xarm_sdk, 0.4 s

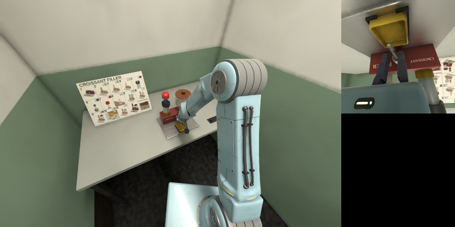R 534 173 60, 35 20 -91, -50 86 0, 20. Base. Head 5 45. Camera 21 192 646, 70 6 -71, 8 -100 0
arm.set_servo_cartesian([533.7, 173.4, 60.1, -179.7, 24.1, -149.6])
arm.set_gripper_position(231)
base.move(0.0, 0.0, 0.0)
head.move(4.8, 45.2)

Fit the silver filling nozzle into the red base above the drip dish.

arm.set_servo_cartesian([531.6, 175.2, 60.1, -179.8, 24.0, -149.6])
base.move(-0.1, -0.1, 0.0)
head.move(4.7, 45.2)
